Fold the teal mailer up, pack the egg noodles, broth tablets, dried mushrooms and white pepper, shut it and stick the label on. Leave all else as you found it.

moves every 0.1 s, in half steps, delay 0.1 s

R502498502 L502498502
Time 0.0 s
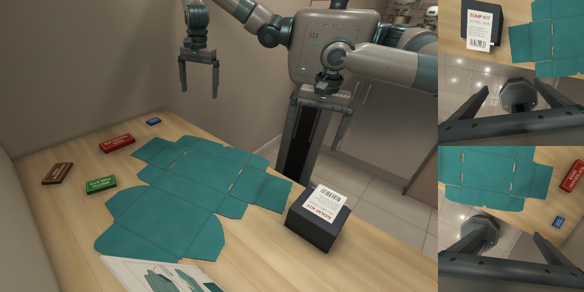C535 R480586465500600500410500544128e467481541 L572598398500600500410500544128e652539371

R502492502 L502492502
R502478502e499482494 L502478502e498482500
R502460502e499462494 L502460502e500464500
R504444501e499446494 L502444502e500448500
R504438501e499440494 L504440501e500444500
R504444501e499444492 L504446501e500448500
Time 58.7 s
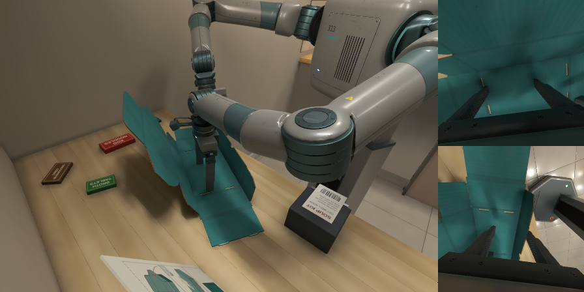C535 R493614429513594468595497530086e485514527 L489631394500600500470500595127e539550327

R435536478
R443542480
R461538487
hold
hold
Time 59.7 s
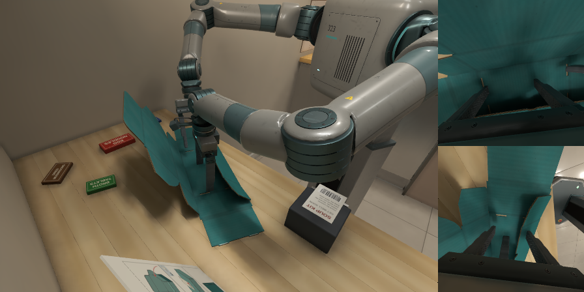C535 R482620426511594468596498529086e483519523 L489631394500600500470500595127e539549327

hold
hold
hold
hold
hold
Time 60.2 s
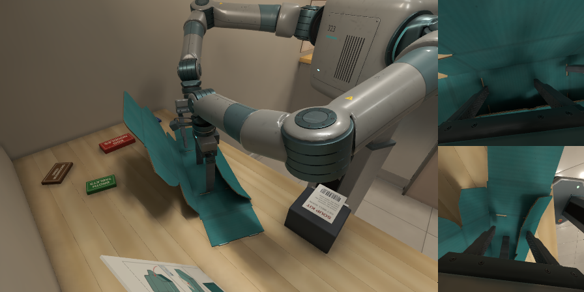C535 R481621426511594467596498529086e483519523 L489631394500600500470500595127e539549327

hold
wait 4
R502500500
R522482506
R545464514e507468515
R571456521
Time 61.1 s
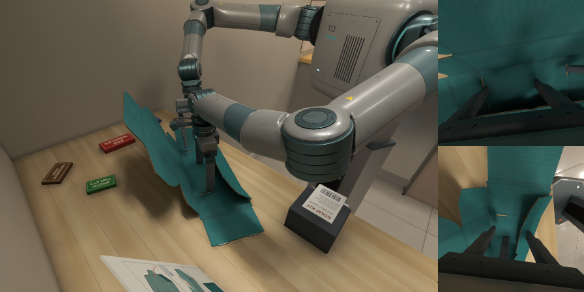C535 R483619426511594468596499529085e484517524 L489631394500600500470500595127e539549326

R590460526
R599472528
R599484530
R575494522
hold
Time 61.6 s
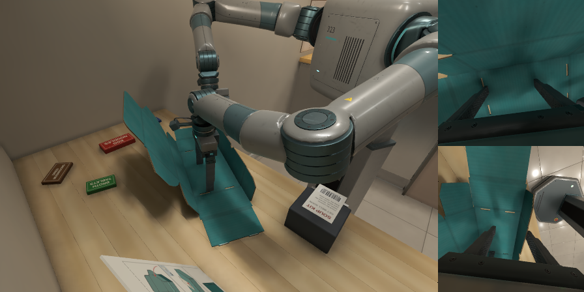C535 R499614431510594467596500529085e486513530 L489631394500600500470500595127e539550326

hold
hold
hold
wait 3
R502500498
hold
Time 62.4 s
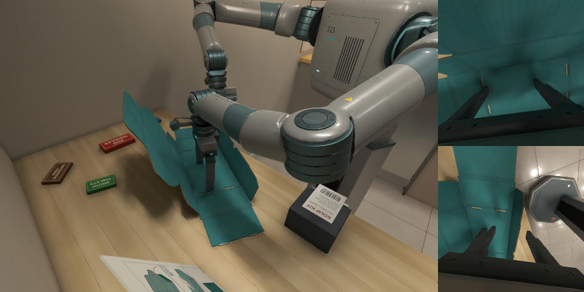C535 R503614432510594467596500529085e486514530 L489631394500600500470500595127e539550326

hold
R508480500e501484496
R515460503500500500460e505468503
R520446510498498500460e511464516
R522450520496498499460
R521470545487498496460
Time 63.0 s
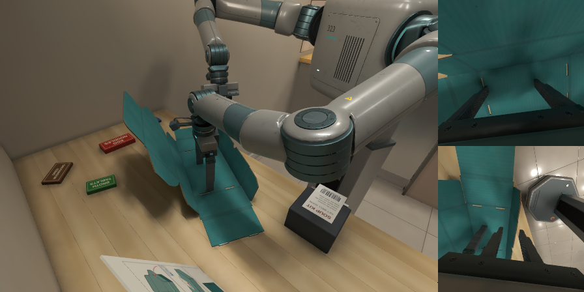C535 R505607434510594467596500529035e487509532 L489631394500600500470500595127e539550326

R515494568480498492466
R511512588471498489500
R510522596470496490500
R505530589469496496500e592558641
R499540571472496505500e583560615
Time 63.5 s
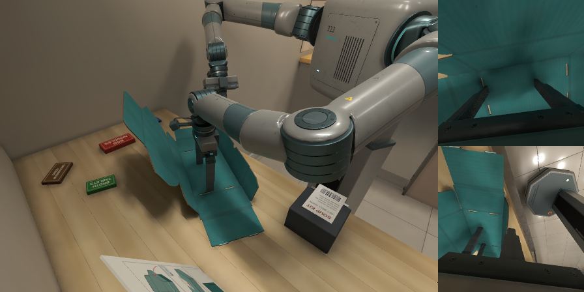C535 R507608449516586451595500531000e501517560 L489631394500600500470500595127e539550326

R488560543477498519500e564568579 Le501508504
R479574518480500532500
R472584501484500542500
R470582491484500544500
R463558487490500524500
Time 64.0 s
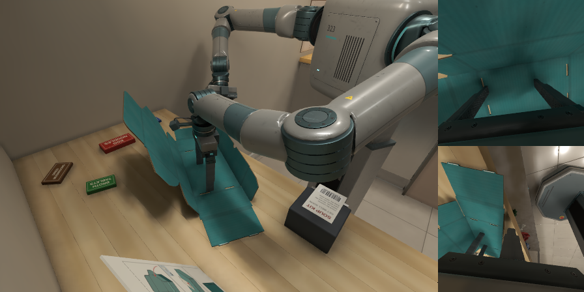C535 R503622454501580440592523531000e510531570 L489631394500600500470500595127e539549326

R456532484500500500500
R449508479506500480500
R446502474512502469500e438462430
R447500465515502462500e436474423
R455490443514502465500e437488416
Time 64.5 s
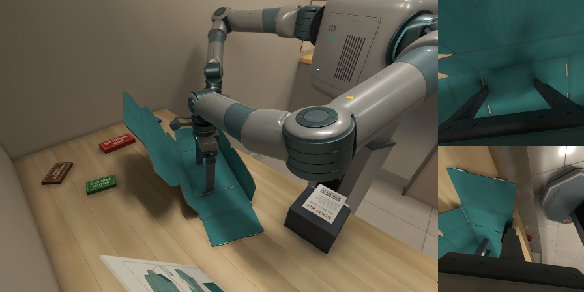C535 R494626451508581442594514531000e503529562 L489631394500600500470500595127e539549326

R466478427509500472500e438488408
R485478411505500483500e442490407
R504484404502500491500
R526494412
R541502427
